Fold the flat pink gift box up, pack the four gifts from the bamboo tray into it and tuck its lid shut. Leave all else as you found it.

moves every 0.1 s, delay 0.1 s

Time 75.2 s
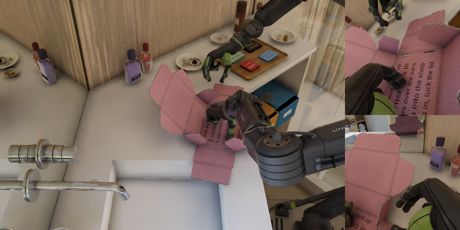C543 R541694515488574434401493510030t515524624i523569626m506569626r490540566l479539559e634630572 L545710468500600501541501409071t514498624i523412625m506413624r490460565l479461558e557636374

R497508514497497500500
R497505510497498500500
hold
hold
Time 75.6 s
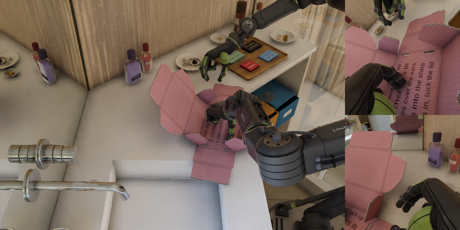C543 R540696519490572431400493507030t515524624i523569626m506569626r490540566l479539559e636636571 L545710468500600501541501409071t514498624i523412625m506413624r490460565l479461558e557636374

hold
hold
hold
hold
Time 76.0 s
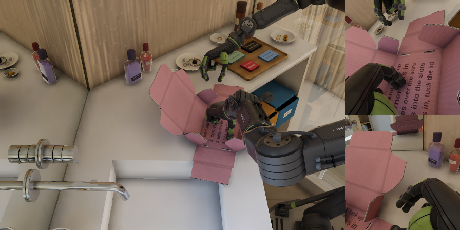C543 R540696519490572431400493507030t515524624i523569626m506569626r490540566l479539559e636636571 L545710468500600501541501409071t514498624i523412625m506413624r490460565l479461558e557636374

R499500500
hold
hold
hold
